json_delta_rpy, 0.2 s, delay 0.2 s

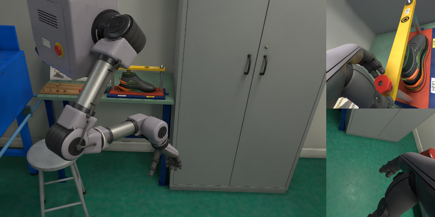R 142 -299 883, -28 -9 -96, 96 6 -29, 96, tips 15 -12 123, 26 105 124, 5 106 125, -16 106 122, -40 102 103. L 509 505 992, -2 0 -100, -100 7 2, 46, tips 15 -16 124, 23 -77 125, 5 -78 126, -11 -40 65, -27 -38 59. Base. Camera -502 -903 1691, 63 59 -51, 70 -71 4

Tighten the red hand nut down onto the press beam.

{"left": {"position": {"x": 0.8, "y": 0.6, "z": -0.1}, "rotation": {"roll": 0.0, "pitch": 0.1, "yaw": 23.4}}}
